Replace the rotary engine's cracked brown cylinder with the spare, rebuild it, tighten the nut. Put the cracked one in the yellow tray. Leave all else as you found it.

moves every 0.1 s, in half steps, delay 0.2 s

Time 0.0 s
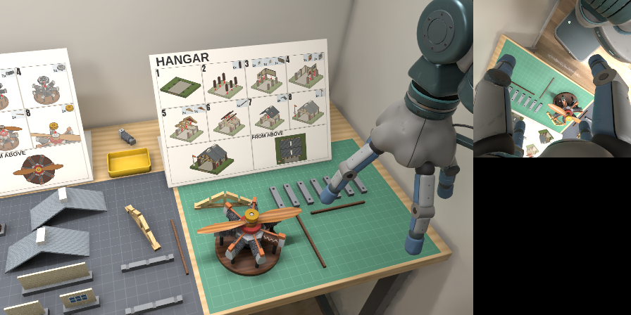C543 R564612350500600500400500491161t500407658i593500658m500593658r407500658e586567284

hold
R500496500
R500484500e500484500
R500470500e500466500
R500456500e500456500
R500446500e498456502
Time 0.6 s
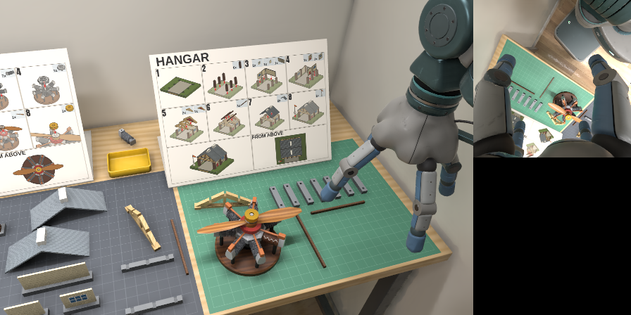C543 R564610350500600500400500491161t500407658i593500658m500593658r407500658e586566284

R500448500e498456502
R500454500e500456502
R500458500e500458500
R500458500e500458500
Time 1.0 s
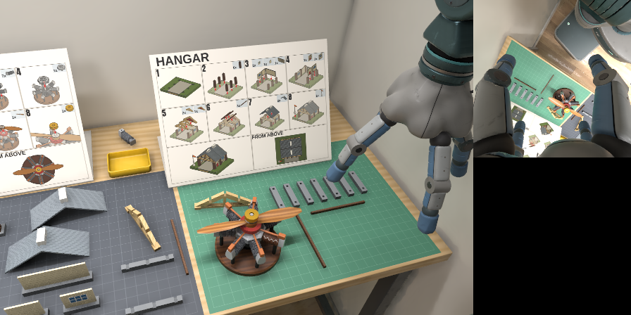C543 R564599350500600500400500491161t500407658i593500658m500593658r407500658e586556284

R500460500e500458500
R500458500e500458500
R500460500e500458500
R500468500e502458498
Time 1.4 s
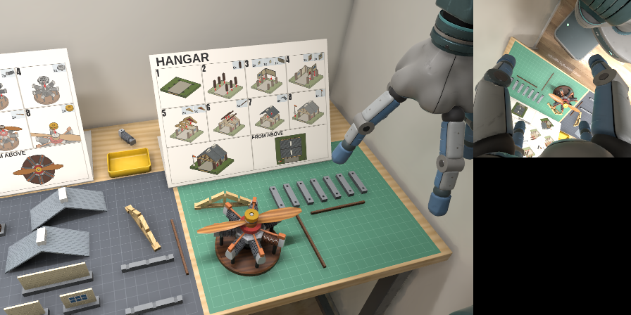C543 R564590350500600500400500491161t500407658i593500658m500593658r407500658e586547284

R500484500e501472496
hold
hold
hold
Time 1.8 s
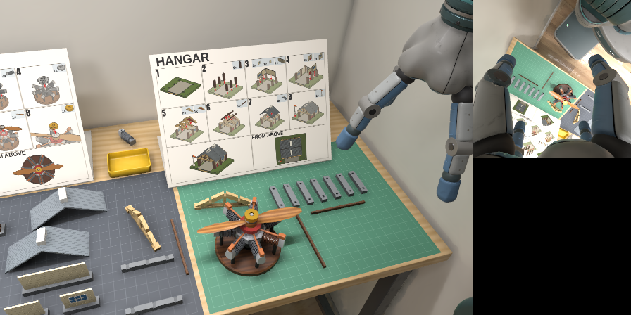C543 R564585350500600500400500491161t500407658i593500658m500593658r407500658e586539284

hold
R492502503500518500500t500502500i498500500m500498500r502500500
R483508507500540500500t500512500i488500500m500488500r512500500
R471518511500560500500
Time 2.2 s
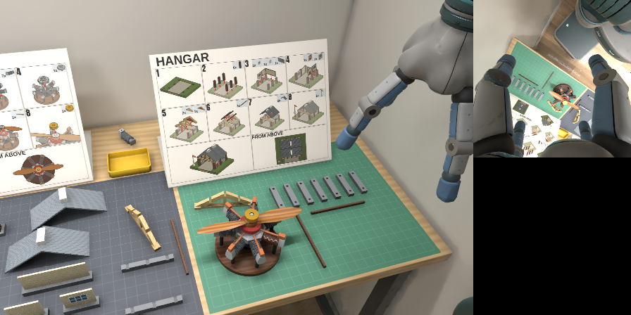C543 R564585350500600500400500493161t500407658i593500658m500593658r407500658e586539284

R466528512500576500500t500511499i489500499m500489499r511500499
R462534513500588500500t500511499i490500499m500490499r510500499
R458538515500594500500t500512500i489500500m500489500r511500500e485498517
R456538518500598500500t500513500i488500500m500488500r512500500e479500518
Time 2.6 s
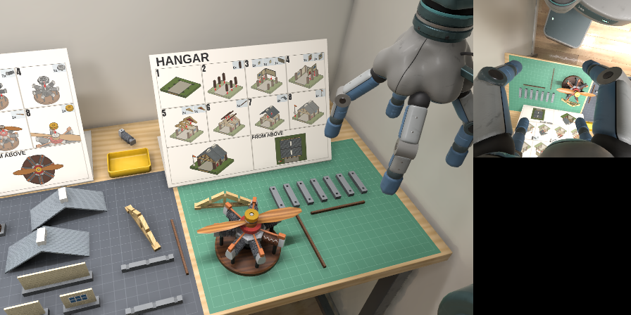C543 R558590352500600500408500540140t500421657i580500658m500580658r420500658e583539286

R458540517502598500500t500513500i488500500m500488500r512500500e459502511
R456540516502598500500t500512500i488500500m500488500r512500500e448502505
R454542514500598500500t500512500i488500500m500488500r512500500
R458544515500598500500t500512500i488500500m500488500r512500500
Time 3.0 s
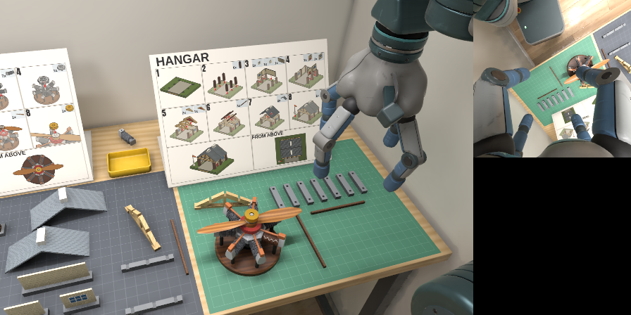C543 R549598356500600500458500591109t500438657i566500657m500566657r434500657e577539289

R458544517502598500500t500512500i488500500m500488500r512500500
R456542516502598502500t500512500i488500500m500488500r512500500
R456542516502598502500t500512500i488500500m500488500r512500500
R458544515500598500500t500512500i488500500m500488500r512500500
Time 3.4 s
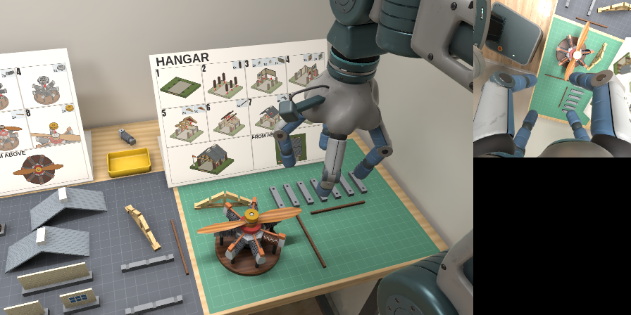C543 R540608359501600500529500596079t500453657i551500658m500551658r449500658e568539292

R456546516500598500500t500511500i488500500m500488500r512500500
R456546516502598500500t500505500i488500500m500488500r512500500
R458546515502598500500i498500500m500498500r502500500
R458546515502598502500t500510497i486500495m500486495r514500495
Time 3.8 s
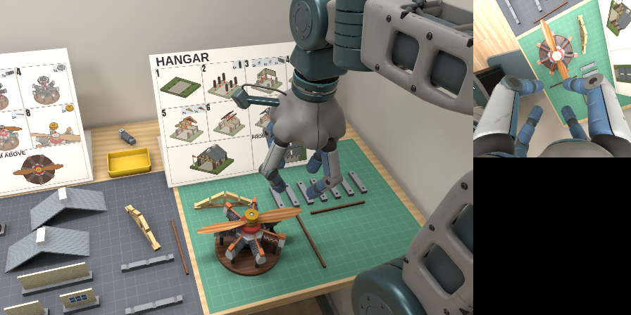C543 R531616362501600499580500560053t500467657i539500658m500539658r461500658e558539297

R458546515502596502500t500502500i496500500m500496500r504500500e462502527
R462544515502588500500t500509496i483500494m500483494r517500494
R466542512502578500500t500496502i502500502m500502502r498500502
R473538509502558500500t500496502
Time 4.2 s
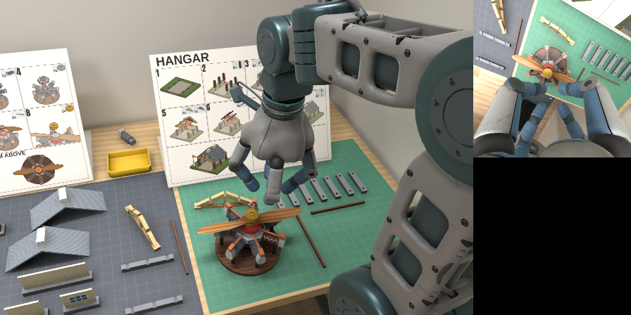C543 R521628366500600499599500484035t500473656i527500656m500527656r473500656e549539303

R483532505502538500500t500495502
R494518503500520502500
hold
hold
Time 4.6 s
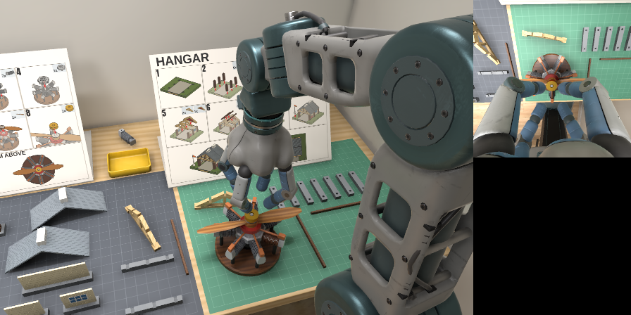C543 R516635367501600500585499448039t500471657i529500657m500529657r471500657e542539307

R500500500502500500500
hold
hold
R502514500
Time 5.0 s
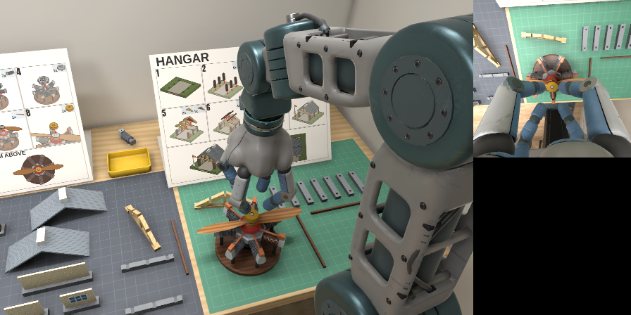C543 R516636367500600500585500447040t500470657i529500657m500529657r471500657e542539308

R502530502
R502542502
R500542500t500505500i495500500m500495500r505500500
R500536498
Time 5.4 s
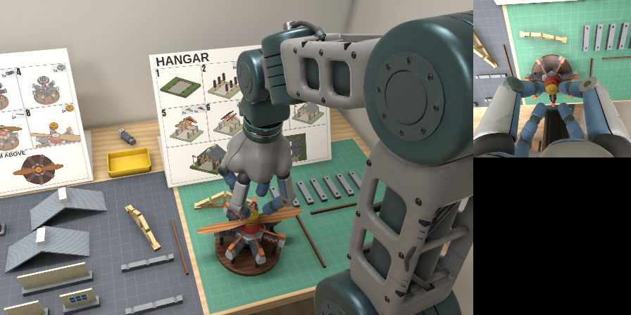C543 R516640368500600500585500447040t500470657i529500657m500529657r471500657e541540309

R500528500t500505500i495500500m500495500r505500500
R502520500500500500500t500505500i495500500m500495500r505500500
R502510500t500505500i495500500m500495500r505500500
R500504500t500505500i495500500m500495500r505500500
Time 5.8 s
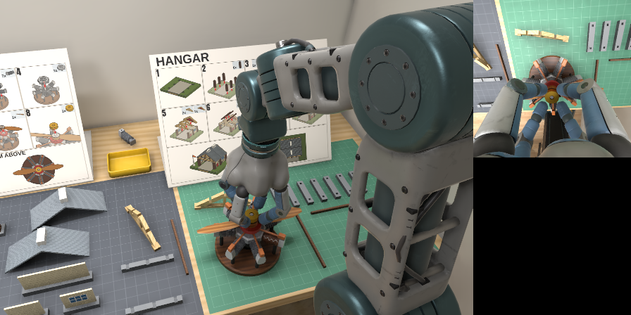C543 R516647368500600500585500447029t500476657i524500658m500524658r476500658e539540313

Rt500499500i495500500m500495500r500500499
Rt500507497i489500495m500489495r511500495
Rt500515492i479500488m500479488r522500488
Rt500521489i471500482m500471482r531500482
Rt500518491i475500485m500475485r527500485
Rt500519490i473500483m500473483r530500482
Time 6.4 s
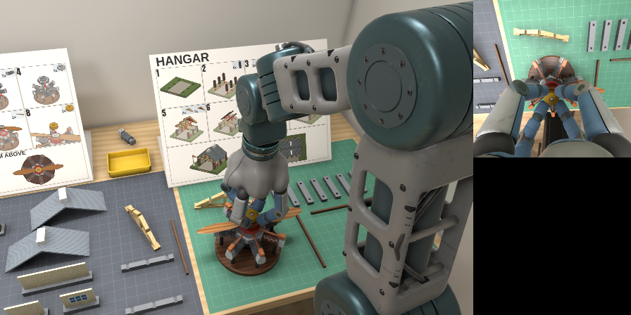C543 R516648368500600500585500447022t500479657i519500657m500520658r479500657e539541314

R500500500500474500500
R500500500500430500500
R500500500500398500500
R500500498500388500500
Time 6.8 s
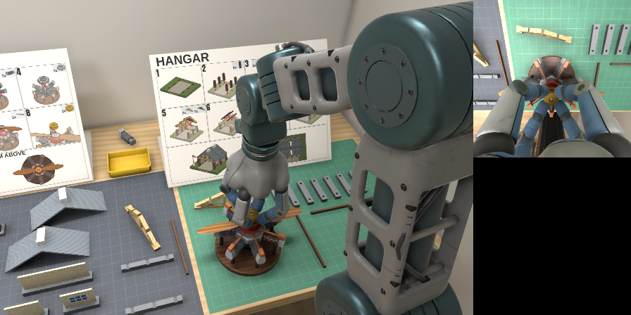C543 R516648368500600500591500458020t500480657i519500657m500519657r479500657e539541314

R500498500500386500500t500516492i477500487m499477487r525500486
R500498500500386500500t500517491i475500485m499475485r526500484
R500498500500386500500t500515492i478499487m499478487r524499486
R502498498500388500500t500517491i475499485m499475485r527499484
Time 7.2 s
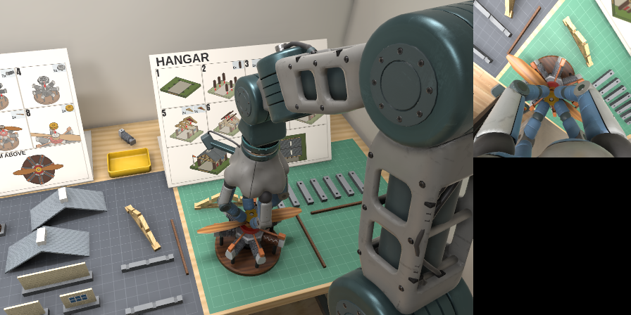C543 R516648368500600500593500538019t500480657i518500657m500518657r480500657e542541315

R502498500498388500500t500518490i474499484m499474484r528499483
R502498500498388500500m499474484r528499483
R502498500500388500500m499474484r528499483
R502498500500388500500i474499483m499474484r528499483
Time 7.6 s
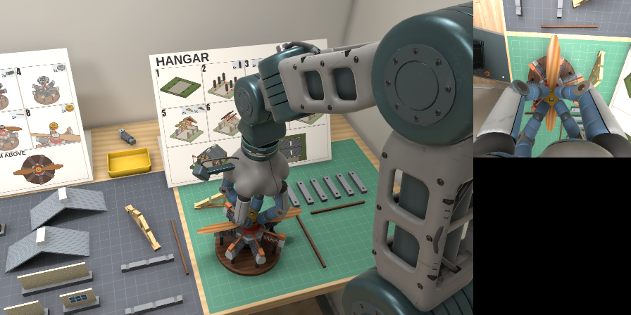C543 R516648368500600500535500594019t500480656i518500657m500518656r480500657e545541316

R502498500500388500500
R502498500500388500500
R502498500500388500500
R502498500500388498500
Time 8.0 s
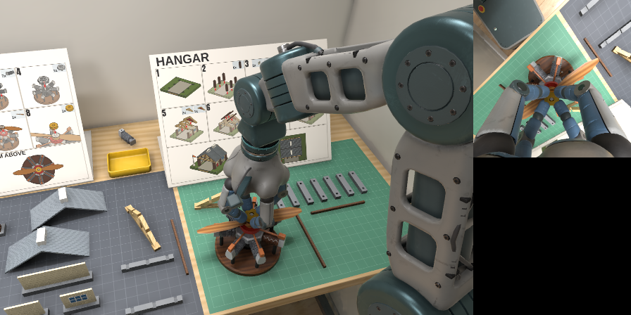C543 R516648368500600500454500589019t500481656i518500656m500518656r481500657e548542317

R502498502500388498500
R502498502500388500500
R502498502500388500500
R502498502500388500500
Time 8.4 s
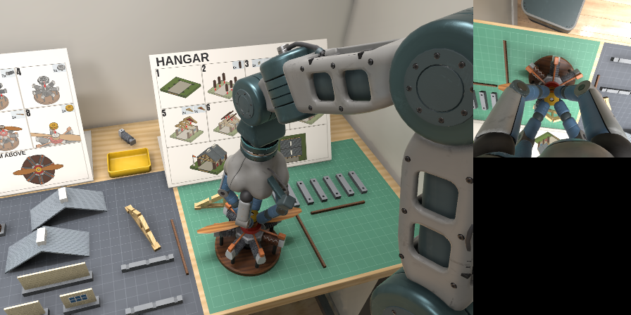C543 R516648367500600500403500526019t500481656i518500656m500518657r481500657e550542318

R502498502500388500500i474499484m499474484r528499483
R502498502500388500500
R502498502500388500500
R502498502500388500500
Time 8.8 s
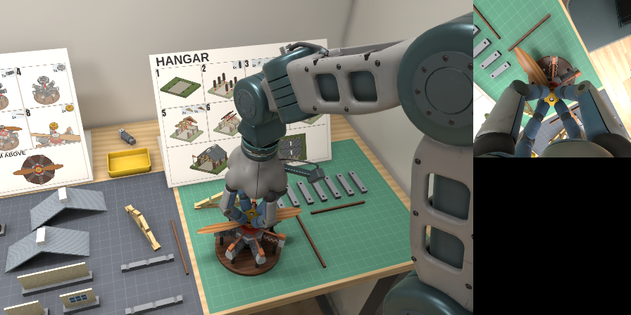C543 R516648367500600500416500446019t500481656i518500656m500518657r481500657e552543319

R500498502500388500500i474499484m499474484r528499483
R500498502500388500500t500517491i474499484m499474484r528499483
R500498502500412500500i474499484m499474484r528499483
R500498502502456502500i474499484m499474484r528499483
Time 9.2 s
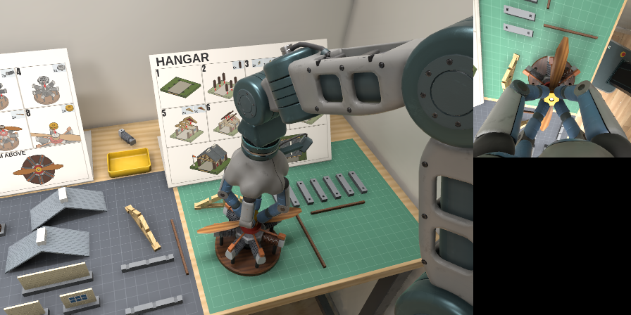C543 R516648367500600499482499402019t500481656i518500656m500518657r480500657e553544320

Ri474499484m499474484r528499483
Ri474499484m499474484r528499483
Ri474498484m499474484r528498483
Rt500513494i480499489m499480489r522499488
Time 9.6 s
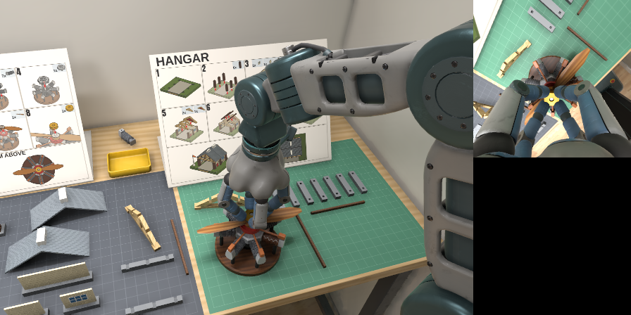C543 R516648367500600500512500401019t500481656i518500656m500518657r480500657e554544320

Rt500505498i493500497m500493497r508500497
Rt500499500i501500500m500501500r499500500
R500496500t500497500i503500500m500503500r497500500
R500498500500508500500r497500499
R500500500500550500500i502500499m500501499
R500500500500596500500
R500500500500618500500e498500500
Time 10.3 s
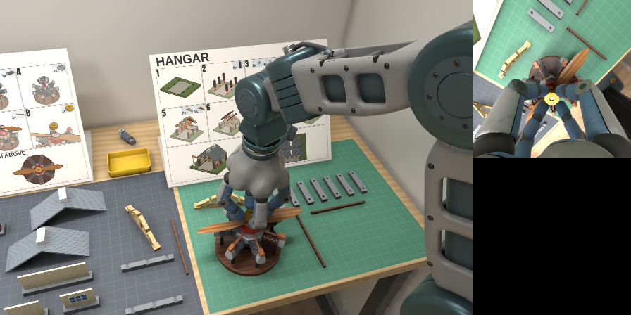C543 R516647368500600500510500401025t500478657i521500657m500522657r477500657e554544319

R500500500498620500500
R500500500498620500500
R500500500500622500500
R500500500500622500500
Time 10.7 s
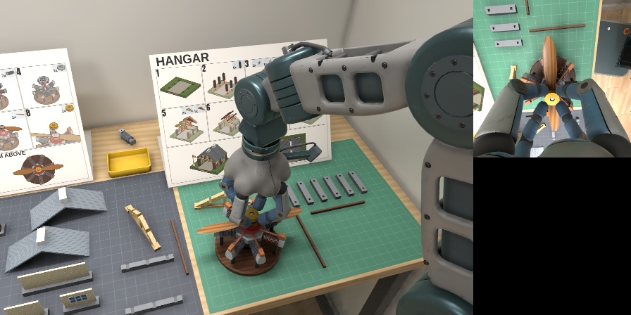C543 R516648368500600500437500422027t500477657i522500656m500523657r476500657e554544319

R500500500500622500500
R500500500500622500500t500499500i501500500m500501500
R500500500500620500500
R502500500498620500500
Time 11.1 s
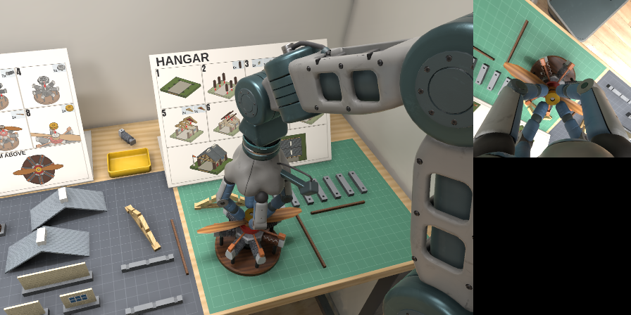C543 R516648367500600500400500501027t500477657i523500656m500523657r476500657e552543319

R500500500500622500500i501500501m500501501r499500501
R500500500500622500500t500499501m500501501
R500500500500620500500i501500501m500501501
R500500500500620500500m500501500r499500500
